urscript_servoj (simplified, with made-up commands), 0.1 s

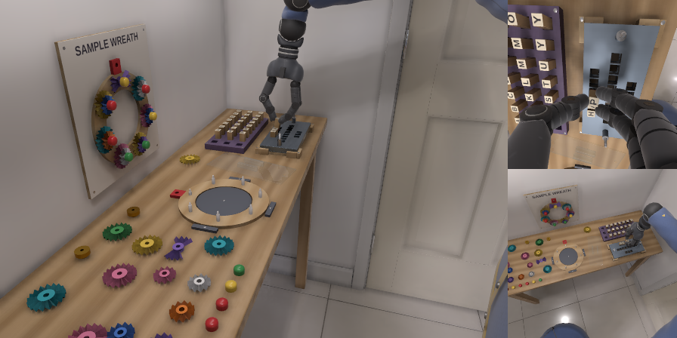R joints 122 53 -128 90 -70 23 -71, 820 -475 78, 6 15 -99, -95 -29 -10, 9, tips 0 -16 176, 15 14 177, -15 15 178. Torso joints 509. Base. Camera 218 540 478, 51 -74 -45, -83 -57 0
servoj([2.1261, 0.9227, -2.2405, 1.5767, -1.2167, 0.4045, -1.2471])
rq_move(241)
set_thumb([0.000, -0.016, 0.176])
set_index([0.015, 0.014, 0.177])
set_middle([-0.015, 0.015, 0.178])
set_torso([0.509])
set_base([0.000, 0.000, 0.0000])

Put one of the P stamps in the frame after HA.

servoj([2.1261, 0.9237, -2.2407, 1.5777, -1.2133, 0.4046, -1.2591])
rq_move(255)
set_thumb([0.000, -0.013, 0.175])
set_index([0.015, 0.013, 0.177])
set_middle([-0.015, 0.012, 0.177])
set_base([0.000, 0.000, 0.0007])
